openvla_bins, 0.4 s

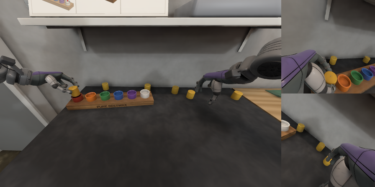R 275 8 407, 0 77 64, -8 -64 77, 65, tips 15 6 124, 24 87 125, 6 86 125, -10 41 66. L -328 -24 452, 71 60 38, -4 57 -82, 32, tips 15 -22 124, 23 -69 126, 6 -69 125, -10 -43 56. Base. Head 0 35. Camera 336, 0 -82 -57

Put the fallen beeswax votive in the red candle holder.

128 128 128 128 128 128 173 128 128 128 128 128 128 128 128 128 128 128 128 128 132 130 128 128 128 45 128 128 128 128 128 128 128 128 128 128 128 128 128 128 128 128 128
